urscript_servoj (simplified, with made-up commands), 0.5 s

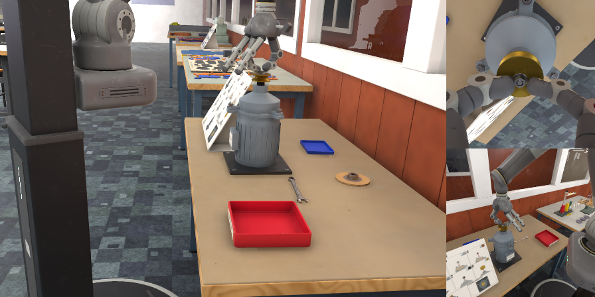R joints -33 24 -39 109 2 63 142, 562 4 313, 1 1 -100, -100 -9 -1, 13, tips 0 -19 158, 30 124 157, 0 17 161, -30 125 157. Torso joints 762. Base. Camera -317 -1035 488, 55 77 -31, 82 -57 4
servoj([-0.5734, 0.4141, -0.6872, 1.8941, 0.0337, 1.1021, 2.4850])
rq_move(233)
set_thumb([0.000, -0.019, 0.158])
set_index([0.030, 0.124, 0.157])
set_middle([0.000, 0.017, 0.161])
set_ring([-0.030, 0.125, 0.157])
set_torso([0.762])
set_base([0.000, 0.000, 0.0000])

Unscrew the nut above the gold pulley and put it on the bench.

servoj([-0.5723, 0.4136, -0.6849, 1.8942, 0.0320, 1.1011, 2.4790])
rq_move(250)
set_thumb([0.000, -0.014, 0.158])
set_index([0.030, 0.124, 0.158])
set_middle([0.000, 0.011, 0.161])
set_base([0.000, 0.000, -0.0001])
